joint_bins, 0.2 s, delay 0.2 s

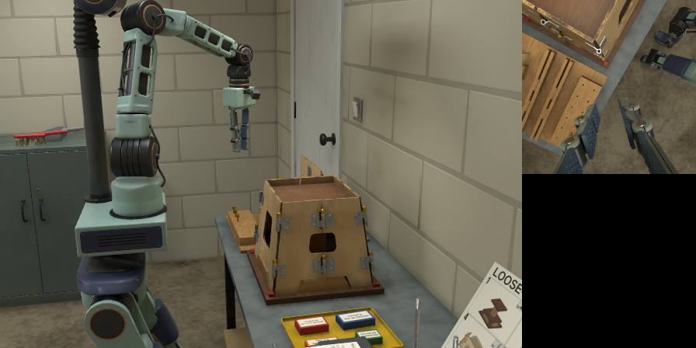R joints -80 14 -42 103 11 67 79, 345 300 380, -1 0 -100, -71 -70 0, 30. Torso joints 406. Base. Camera 115 -1492 742, 16 96 -25, 99 -17 -2

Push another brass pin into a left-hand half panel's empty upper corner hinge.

128 128 128 128 128 128 128 55 128 128 133 128
